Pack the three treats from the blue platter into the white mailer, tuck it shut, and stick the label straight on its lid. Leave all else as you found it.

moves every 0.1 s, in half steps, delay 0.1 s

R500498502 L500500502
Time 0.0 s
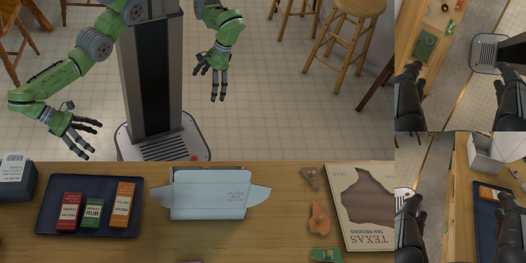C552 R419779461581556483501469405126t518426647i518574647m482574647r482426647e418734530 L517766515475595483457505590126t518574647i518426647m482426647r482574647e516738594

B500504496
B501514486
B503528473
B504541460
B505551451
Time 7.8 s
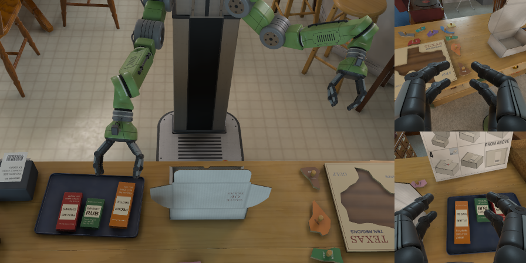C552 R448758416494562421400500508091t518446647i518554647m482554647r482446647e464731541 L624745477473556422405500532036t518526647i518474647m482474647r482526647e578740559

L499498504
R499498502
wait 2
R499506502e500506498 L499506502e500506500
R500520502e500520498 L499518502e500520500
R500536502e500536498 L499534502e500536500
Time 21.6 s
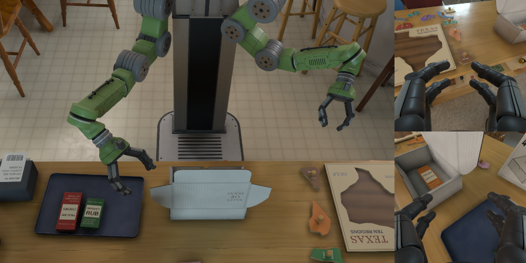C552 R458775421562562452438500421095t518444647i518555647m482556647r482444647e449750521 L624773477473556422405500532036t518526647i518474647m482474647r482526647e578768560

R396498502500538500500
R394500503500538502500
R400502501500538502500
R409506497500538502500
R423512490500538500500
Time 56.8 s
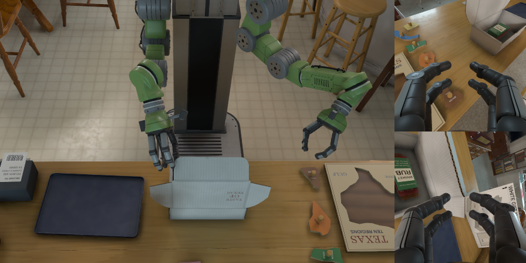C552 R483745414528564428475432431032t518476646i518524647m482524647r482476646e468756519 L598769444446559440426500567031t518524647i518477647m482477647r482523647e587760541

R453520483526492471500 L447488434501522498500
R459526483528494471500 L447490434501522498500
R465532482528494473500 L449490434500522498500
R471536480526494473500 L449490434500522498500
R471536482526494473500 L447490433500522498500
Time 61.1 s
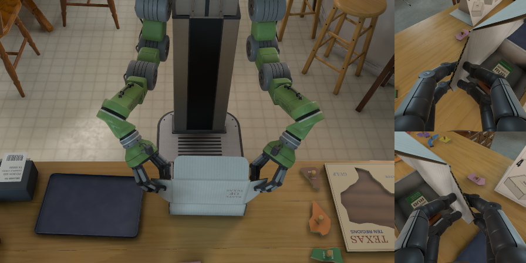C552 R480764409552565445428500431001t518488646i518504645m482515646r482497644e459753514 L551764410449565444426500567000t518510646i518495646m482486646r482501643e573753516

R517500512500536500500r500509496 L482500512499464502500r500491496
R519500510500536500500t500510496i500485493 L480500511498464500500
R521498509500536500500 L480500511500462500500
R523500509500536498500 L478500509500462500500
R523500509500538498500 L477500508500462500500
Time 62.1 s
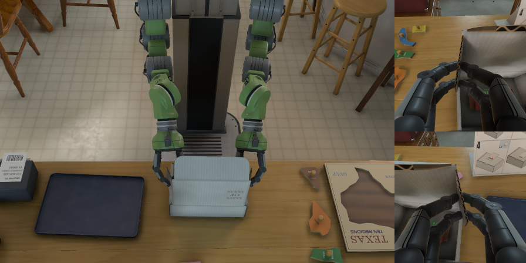C552 R487764413506565424400500493000t518492645i518507646m482512646r482498644e473760528 L544764414497565424400499503000t518506645i518492646m482489646r482503644e559760529

R520506507489526488500t500504498r500513493 L480506509490474511500t500495497m500513495
R519510510483522481500m500487495 L484510510483478516500r500487493
R516512515478518478500 L485512514478482520500i500517492
R514516515476516479500m500488495 L487516515476484520500
R512520518473512484500i500482491 L488520517471488515500i500517492
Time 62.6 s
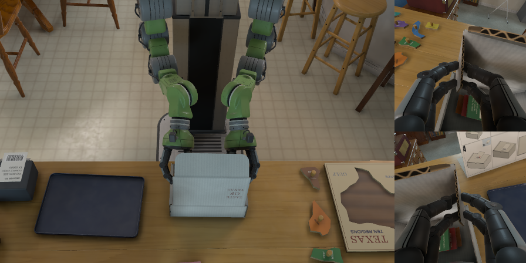C552 R490765415494556418402514517000t518492645i518507646m482511646r482497644e476764533 L540765416509556418403486480000t518506645i518492646m482489645r482503644e556764533

R509524519469506491500i500484492 L490524519469494509500
R505528521465502498500r500514492 L493528522466498502500
R505532521464500503500 L495532522462500497500
R505536519462498503500 L497536521462502495500m500512495
R502540518462498503500m500489496 L496538519462502495500r500486492
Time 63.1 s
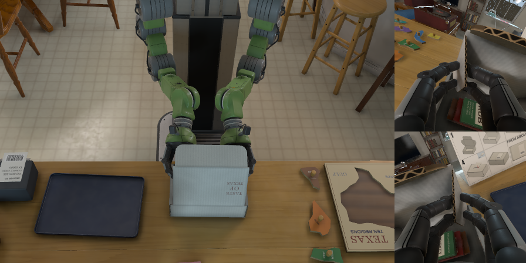C552 R491769420492531405405526517000t518492645i518506646m482511645r482497644e473776548 L539769421512530405406473480000t518507645i518492646m482489645r482503644e559776547

R502540516463498507500 L495538515463502492500
R503538512467498510500i500484492r500515491 L495536514467502489500
R502530508477498516500 L498528509477502483500
R499524504487498524500 L501520506488502476500t500495498m500511496r500485492
R497516503497498532500 L505514503497502470500
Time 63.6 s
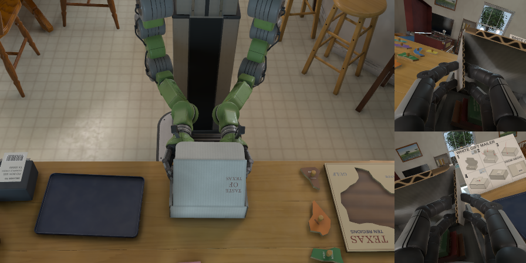C552 R491775424492501400403524508000t518492645i518507646m482511646r482497644e470787558 L539775425512500401404476488000t518506645i518491646m482489645r482504644e563788557

R494512501502500534500 L504508501502500467500
R496510499505500528500t500503499 L502506500504500472500t500497499
R500508500504500518500t500502499 L500506500504500481500t500498499r500486492
R502508500502500510500i500481491
Rr500516491 L498504499t500499500r500485492
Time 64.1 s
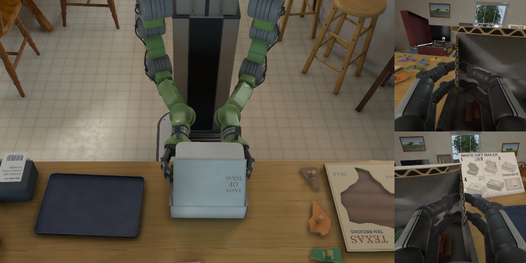C552 R489776425492498400400502508000t518494644i518509647m482511646r482497644e469787559 L541777426512497401401497488000t518504644i518489647m482490646r482504644e563789558

Lr500484491
Rt500501500m500490496
Ri500485493m500492497r500512493
Rt500501500i500495498m500497499r500504498
Rt500499500i500501500m500501500r500499500
Ri500501500m500501500r500499500
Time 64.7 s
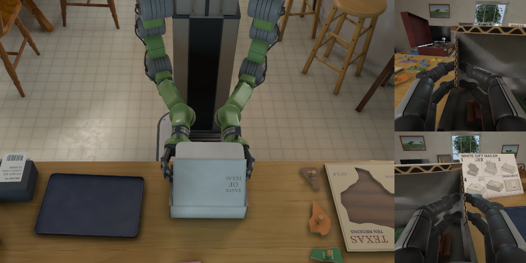C552 R489776425492497400400501508000t518494645i518509647m482511646r482496644e469787559 L541776426512497401401498488000t518504645i518489647m482490646r482504644e563789558

Rt500497500i500501500m500502500r500498500 Lt500500499i500520491
Rt500497500i500500499m500502499r500498500 Li500520490r500483490
R500504500t500493501i500504499m500505500r500492501
Rt500487501i500510498m500512500r500485502 Li500520490r500484491
Rt500482502i500516498m500520500r500480502 Lt500498500r500485492
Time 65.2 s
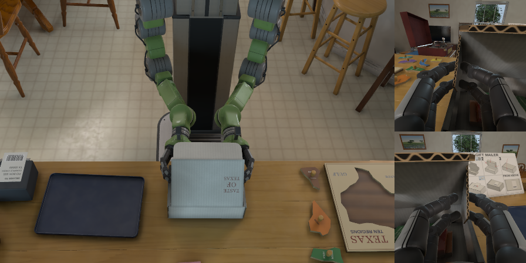C552 R489777425492498400400500508013t518488645i518517648m482517646r482491645e469787559 L541776426511497401401498489000t518506644i518491646m482490646r482503644e563789558

Rt500480501i500522497m500525498r500478501 Li500518491m500510496
Rt500482500i500518499m500519499r500480500 Lr500485491
Rt500489500i500509500m500507500
Ri500502501m500499501
Rr500497500 Lr500484491
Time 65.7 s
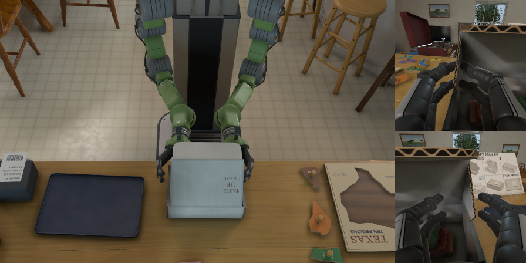C552 R489777425492498400400500508060t518463646i518539646m482541646r482464646e469787559 L541776426511497401401498489000t518506645i518492646m482490646r482504644e563789558

R499498504
R501498514504500499500
R505498528508500498500
R508496551516502498500
R511494573524504498500
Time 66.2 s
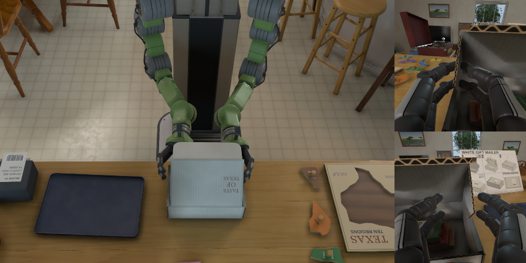C552 R490777429492502400400500508060t518462646i518538646m482538646r482462646e468787562 L541776426511497401401498489000t518506645i518492646m482490646r482504644e563789558

R517492587533504498500
R517490588538502497500
R514480577538498497500 Li500519490
R513466561536496497500
R512452540534490498500
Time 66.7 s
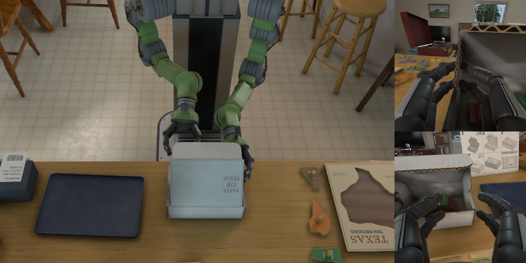C552 R494775450491532406400499509060t518462646i518538646m482538646r482462646e463779572 L541776426511497401401498489000t518506645i518492646m482490646r482504644e563789558

R510442526535484500500
R509438519533482500500 Lr500485491
R510438514531480499500
R514444507524476498500
R518452498514470499500e511474477 Lr500484491e500510498
